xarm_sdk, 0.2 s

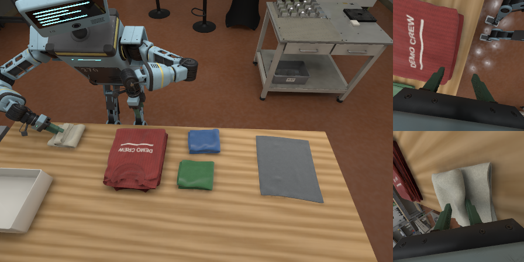R 449 -182 47, 0 64 -76, -1 -76 -64, 34. L 389 301 182, 0 0 -100, -100 0 0, 65. Base. Camera 1098 635 981, -59 -3 -81, -4 100 -1
right.set_servo_cartesian([448.8, -182.1, 46.5, -139.9, 0.5, -0.5])
right.set_gripper_position(260)
left.set_servo_cartesian([389.2, 300.7, 181.6, -179.8, 0.1, -89.8])
left.set_gripper_position(499)
base.move(0.0, 0.0, 0.0)

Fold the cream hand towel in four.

right.set_servo_cartesian([449.5, -177.0, 50.5, -140.1, 0.5, -0.4])
right.set_gripper_position(275)
left.set_servo_cartesian([389.3, 300.8, 181.5, -179.9, 0.2, -89.8])
